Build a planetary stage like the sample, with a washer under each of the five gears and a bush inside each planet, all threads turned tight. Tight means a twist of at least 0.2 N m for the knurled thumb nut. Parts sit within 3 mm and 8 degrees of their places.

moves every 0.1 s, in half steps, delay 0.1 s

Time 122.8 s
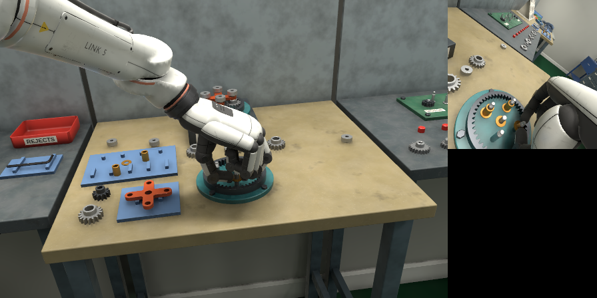C528 R501604409505600501600495506002t524550654i526583657m509563592r486560582l469558574e436502310

R500504500
hold
Rm500500502r500500501l500500501
Rm500499503r500499502l501499502
Rr500499503
Rt501502499
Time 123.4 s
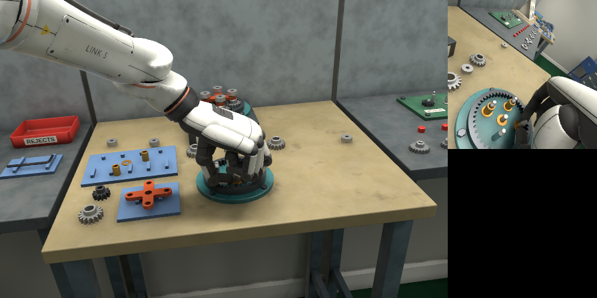C528 R501605409505600501600495506002t524550654i526583657m509563594r486559583l469558576e436503311

Rt500501499i500499499r500500499l500501500
Rt500499500i500501500m500501499r500501498l499501499
hold
Rt500498500i500502500l500500499
R499500498t500497500i500503500
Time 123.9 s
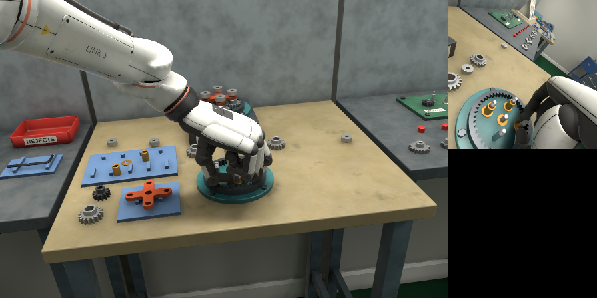C528 R500605410505600501600495506003t524549654i526584657m509563594r486560583l468558575e436503311

Rt500495500i499505500m500499504r500499503l501500502
Rm500499507r500498507
R499498498m500499508l501497505
Rm499500507r500499507l501497505
R499498498t501498501i500500499m499500503r500500503l501498505
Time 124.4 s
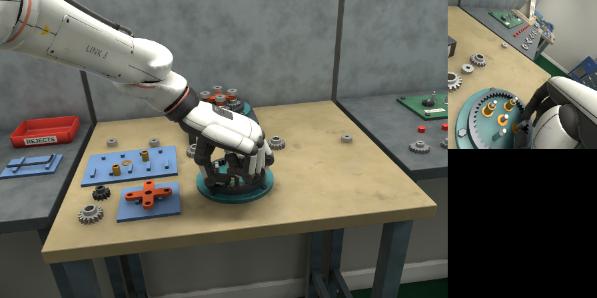C528 R500605410505600501600495506010t524545654i525589657m509562601r486558589l469556579e436503311

R499482498m500500503r500500503l500501504
R498460499m500500502l500500502
R487444506r500500502l500500502
R471442516t500501500
R446458531
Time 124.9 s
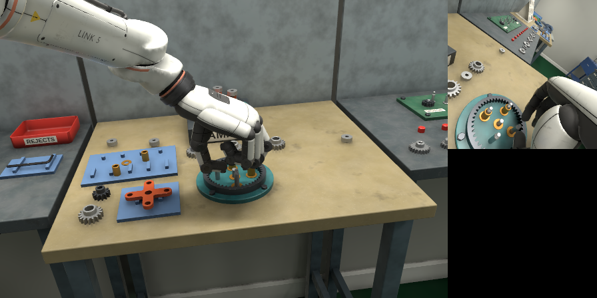C528 R499596410505600501600495506011t525543655i525590656m509562605r486557593l469555584e435502309

R427484543
R416502550499498502500
R417508552
R418508550
R416508550501500502500
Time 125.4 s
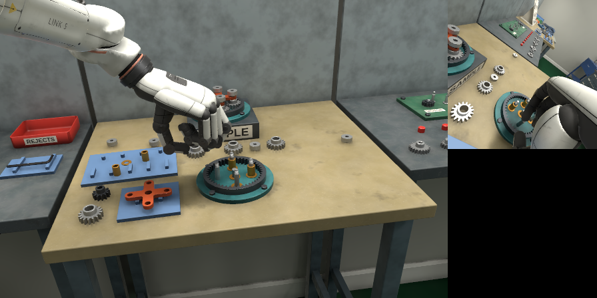C528 R478594423504600501600496507010t525544655i525590656m509562605r486558594l470555585e431504315

R418508550
R420510547
R422512547
R425514544
R441520535
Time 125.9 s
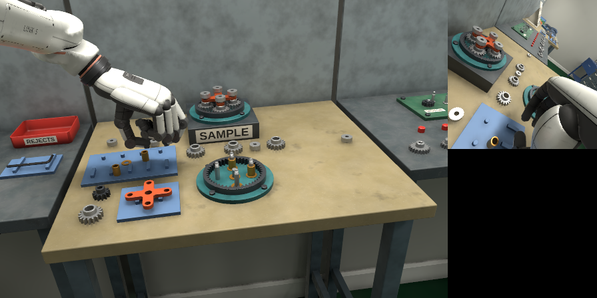C528 R456597437504600500600496507010t525544655i525590656m509562605r486558594l470555585e425510327

R463524523
R484516509
R496504501
R501498498
R501498498501500502500
